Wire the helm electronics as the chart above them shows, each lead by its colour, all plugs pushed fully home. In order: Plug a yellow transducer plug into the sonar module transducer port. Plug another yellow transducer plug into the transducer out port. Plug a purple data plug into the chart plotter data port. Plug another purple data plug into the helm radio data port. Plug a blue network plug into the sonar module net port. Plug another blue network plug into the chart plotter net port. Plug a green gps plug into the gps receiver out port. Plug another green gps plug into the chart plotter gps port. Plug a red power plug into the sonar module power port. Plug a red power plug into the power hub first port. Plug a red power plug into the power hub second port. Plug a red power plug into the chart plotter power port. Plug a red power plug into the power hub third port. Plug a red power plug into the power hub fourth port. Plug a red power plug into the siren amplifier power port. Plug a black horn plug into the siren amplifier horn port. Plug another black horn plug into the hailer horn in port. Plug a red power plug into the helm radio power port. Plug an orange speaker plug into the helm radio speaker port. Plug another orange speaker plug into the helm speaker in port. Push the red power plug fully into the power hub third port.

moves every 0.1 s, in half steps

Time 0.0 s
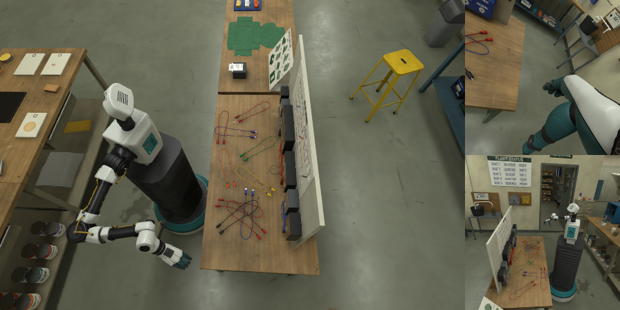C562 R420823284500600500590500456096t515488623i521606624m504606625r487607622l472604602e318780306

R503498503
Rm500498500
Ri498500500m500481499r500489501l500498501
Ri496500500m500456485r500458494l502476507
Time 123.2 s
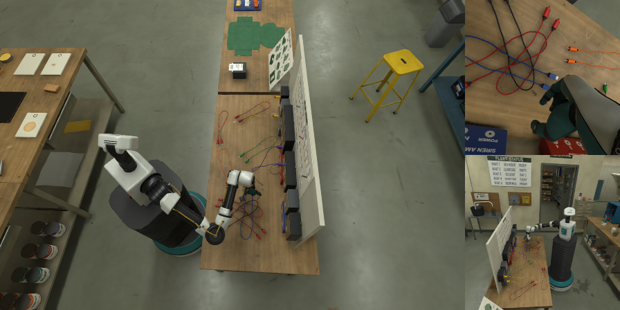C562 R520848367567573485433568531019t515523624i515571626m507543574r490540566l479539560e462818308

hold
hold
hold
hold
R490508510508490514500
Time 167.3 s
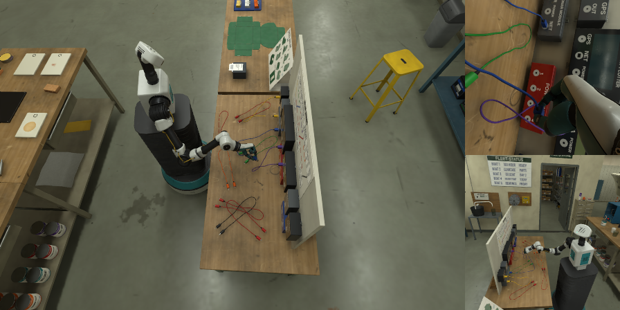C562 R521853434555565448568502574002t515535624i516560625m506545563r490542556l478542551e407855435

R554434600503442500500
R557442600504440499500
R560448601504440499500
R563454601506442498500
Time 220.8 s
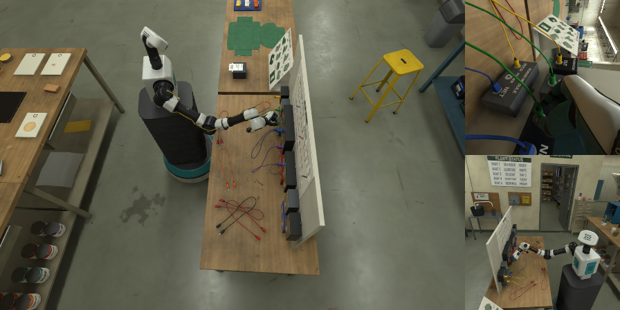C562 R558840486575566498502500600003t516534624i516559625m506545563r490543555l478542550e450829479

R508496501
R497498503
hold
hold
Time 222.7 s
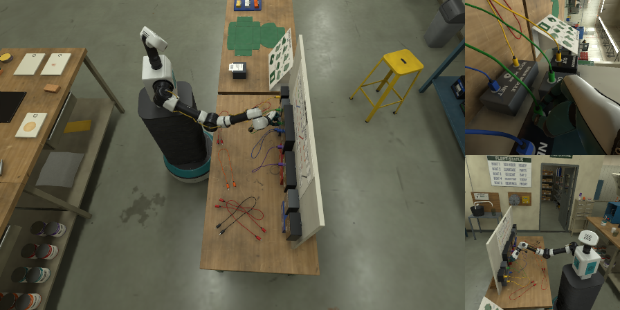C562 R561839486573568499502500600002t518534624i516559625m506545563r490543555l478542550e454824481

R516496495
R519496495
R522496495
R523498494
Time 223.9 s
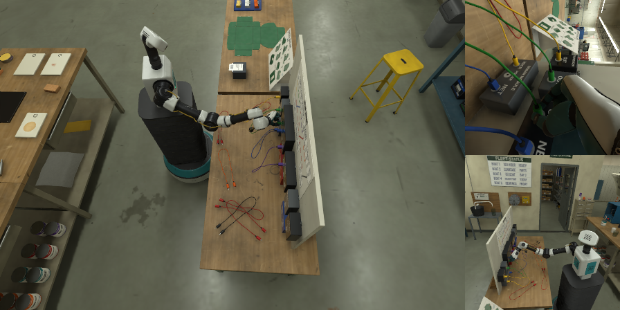C562 R561839486573568499501500600002t520535623i516560625m506545563r490543555l478542550e454823481

hold
hold
hold
hold
R497496503
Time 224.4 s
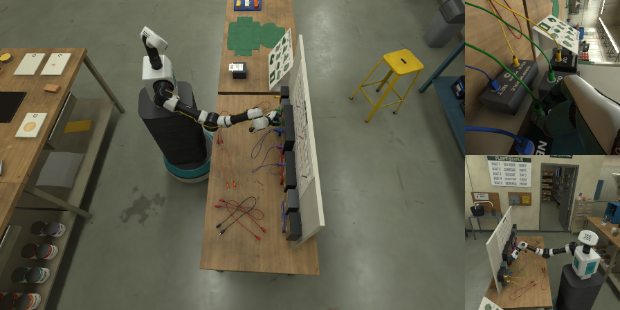C562 R561839486573568499501500600002t520535623i516560625m506545563r490543555l478542550e454823481

R497496503500500500500
hold
hold
R497496503
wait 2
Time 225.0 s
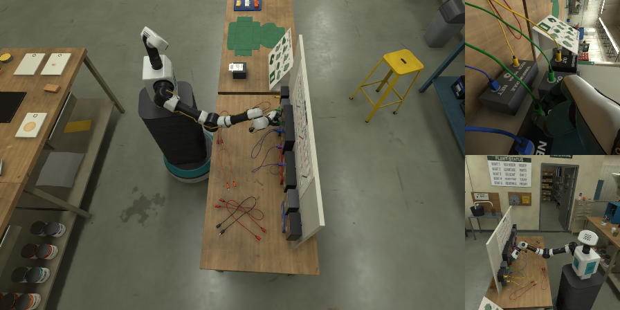C562 R561839486573568499501500600002t520535623i516559625m506545563r490543555l478542550e454823481

hold
Rt501525489i505474488
R501498502499502498500t500509497i501491497
R504498499t500499500i500501500
R504500499500502497500t500497500i500503500
Rt500495500i500504500
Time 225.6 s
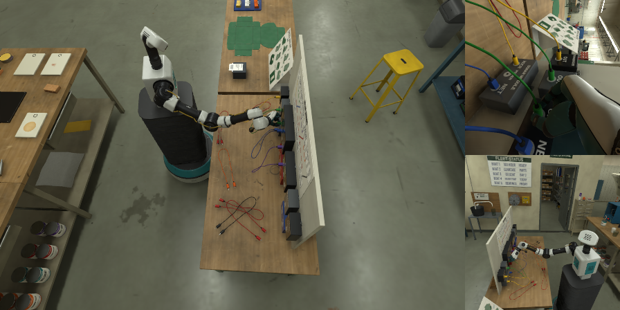C562 R562839485574567499502500600006t520533623i515563626m506545563r490543555l478542550e454823481

Rt497489500i500509499m500498503r500498504l500498504
Rt496491501i499510500m500499503l500499503
Rt496494501i500506500m500499507r500498507l501498506
Ri500501500m500499507r500499504l501499502
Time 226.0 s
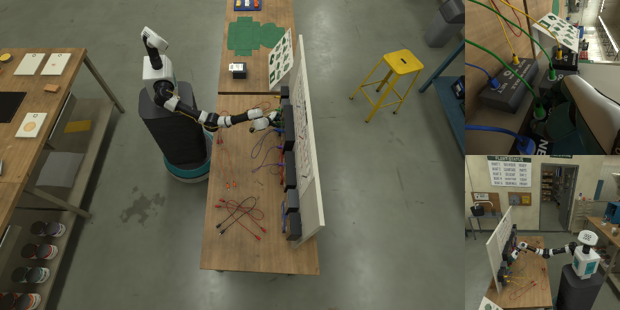C562 R562839485574567499502500600019t516523624i515572625m506543568r490541561l478540555e454823481

Rm500500506l500500502
Rt499500500m500500504r500500502l500500502
Rr500500502
R497494503r500500502
Rr500500502l501500502
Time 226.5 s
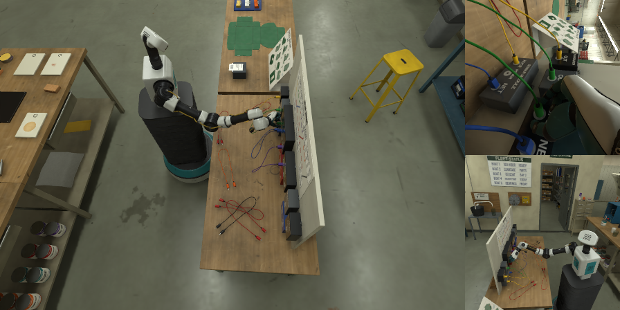C562 R562839485574567498502500600019t516523624i515571625m506543573r490541564l478540558e454824481

R496492501t499500500
R488482502m500501501
R480470503500502500500
R470460504500506503500
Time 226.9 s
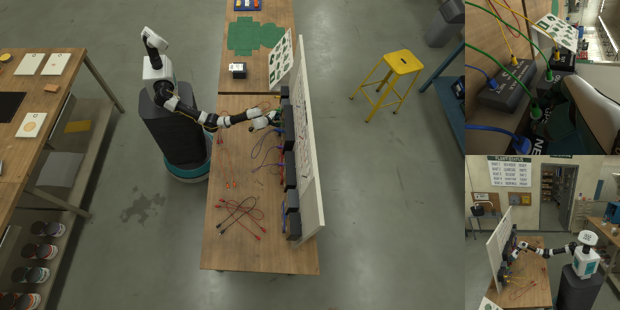C562 R561837485574567498502500600019t515523624i515571625m507543574r490541566l479540559e453825480

R463460504499514506500
R458466505502530509500
R452480508506546513500
R449490507508558517500
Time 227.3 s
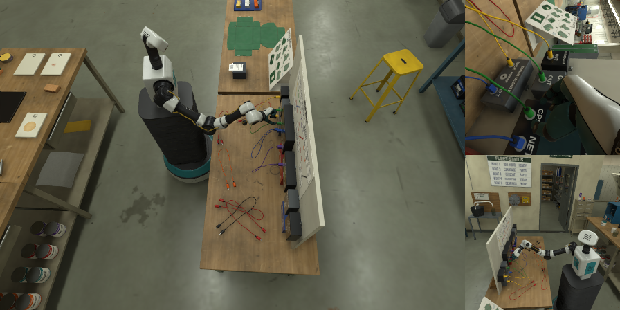C562 R552831485568572486521499598019t515523624i515571625m507544574r490541566l479540559e449832480

R447498504508562517500
R448508503508564514500
R450516502510566512500
R454526501509566511500
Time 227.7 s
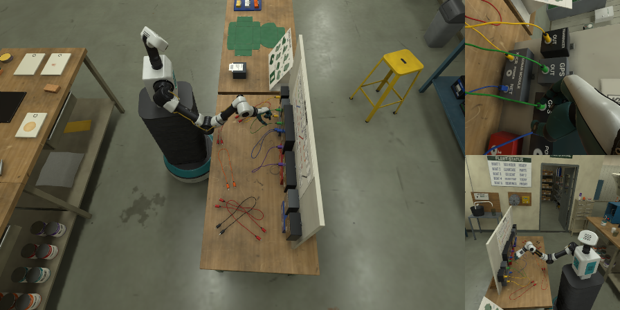C562 R543832485552579467556497583019t515523624i515571625m507544574r490541566l479540559e443842488

R457530501509566511500
R460538501509566511500
R462538500509566508500
R463542499508566507500
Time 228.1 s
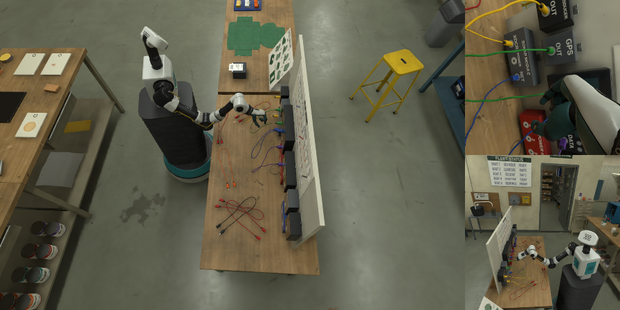C562 R533840484526585454590497544019t515523624i515571625m507544574r490541566l479540559e440848501

R463542499506566508500
R463544499505566506500
R463546499504566505500
R462546500503566503500
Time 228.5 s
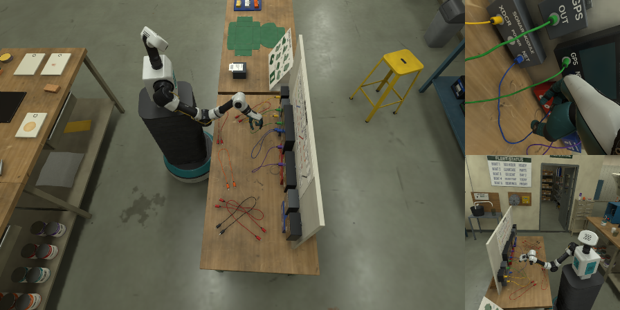C562 R525849483501588452600499500019t515523624i515571625m507544574r490541566l479540559e436850510

R462546500501566504500
R462544500500568503500
R462544500498566501500
R462542500496566501500
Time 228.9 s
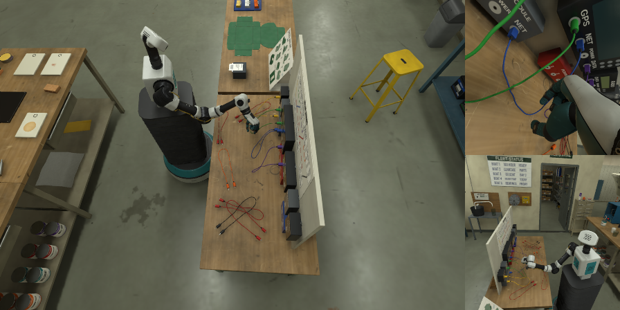C562 R516859483479588458590501456019t515523624i515571625m507544574r490541566l479540559e435851516

R462542500496562501500
R470530501494550499500
R480520501496534498500
R488508502499518498500
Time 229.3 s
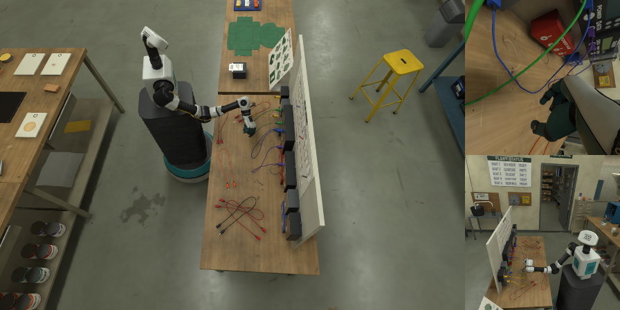C562 R510866483465587465569499427019t515523624i515571625m507544574r490541566l479540559e435850517

hold
hold
hold
B500503499
B501510497
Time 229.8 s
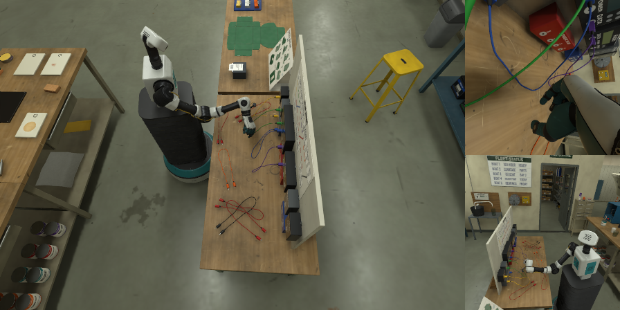C562 R509867483464587467567499425019t515523624i515571625m507544574r490541566l479540559e435850517

B502522493
B503534489
B504545486
B505554484
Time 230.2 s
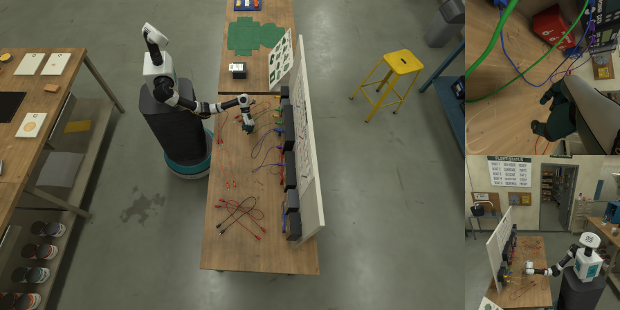C562 R508867490464587467565499424019t515523624i515571625m507544574r490541566l479540559e434850529

B506562481
B507567479
B507570478
B507571478
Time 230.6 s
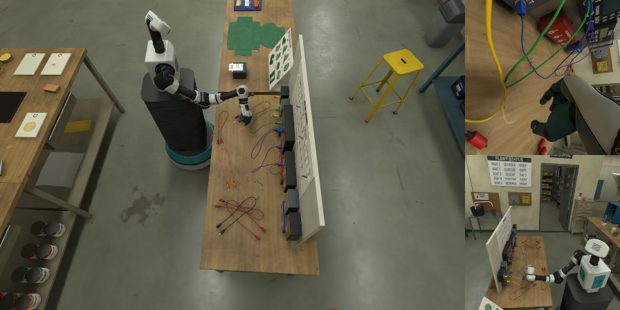C562 R504867511462587470560499420019t515523624i515571625m507544574r490541566l479540559e433850551

B507569479
B507564480
B506558482
B505550484
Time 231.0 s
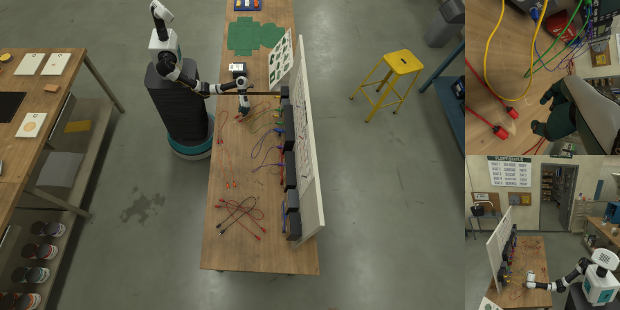C562 R501866531460587472556498417019t515523624i515571625m507544574r490541566l479540559e433850574

B503541487
B502529491
B501518495
hold
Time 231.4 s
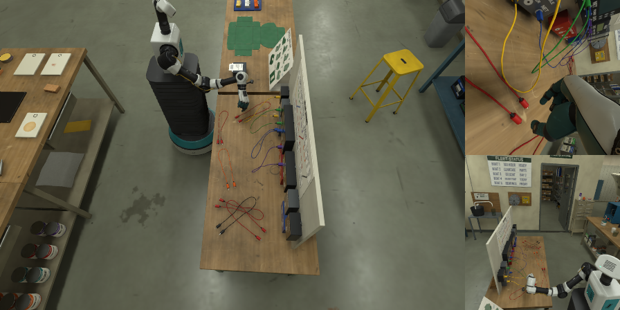C562 R500866541459587473553498415019t515523624i515571625m507544574r490541566l479540559e433850586

hold
hold
hold
hold
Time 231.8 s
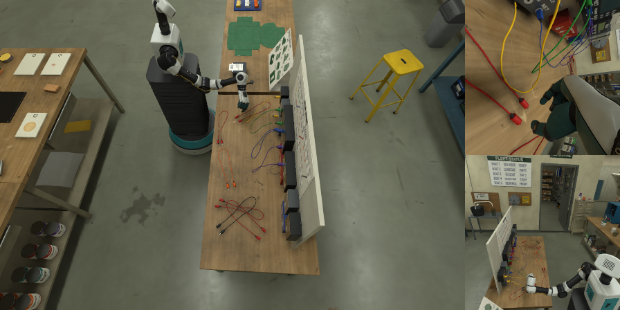C562 R500867539459587473553499415019t515523624i515571625m507544574r490541566l479540559e433850586

hold
hold
hold
hold
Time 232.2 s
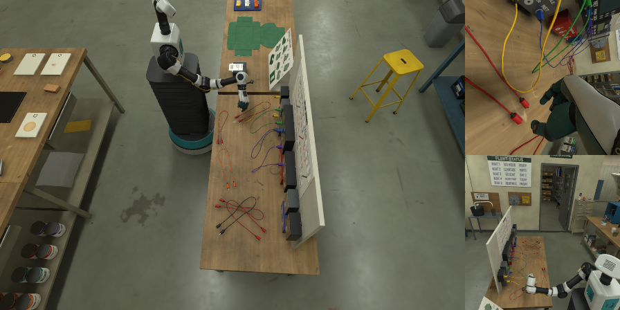C562 R500867540459587473553499415019t515523624i515571625m507544574r490541566l479540559e433850586

R492514499492500512500
R485532497484500525500
R481550495479502538500
R479552493477502539500
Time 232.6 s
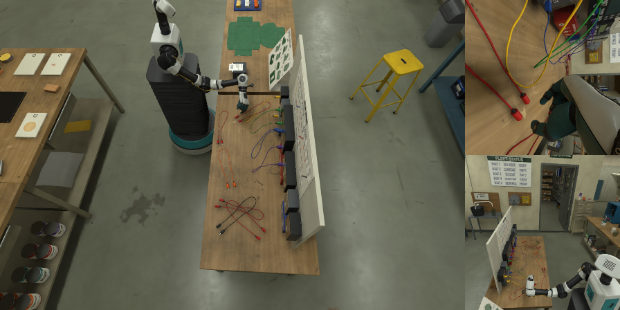C562 R498872539447578466553499415019t515523624i515571625m507544574r490541566l479540559e433850586

R482548494481502531500
R488540497488500520500
R493532498495500509500
R496528501
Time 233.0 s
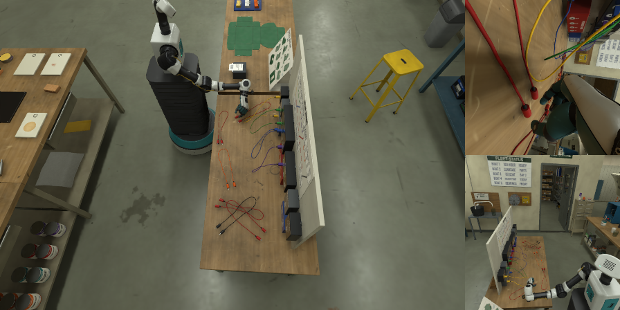C562 R495881537435564460552500415019t515523624i515571625m507544574r490541566l479540559e435849586

R498524501
R497522503
R498516501
R498510501
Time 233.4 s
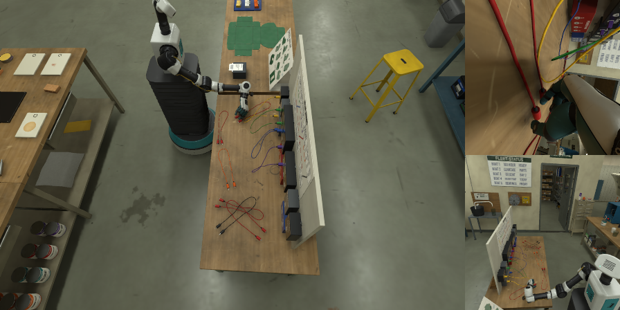C562 R495886537435564460552500415019t515523624i515571625m507544574r490541566l479540559e434849586

hold
hold
hold
Rt500505500i500496500
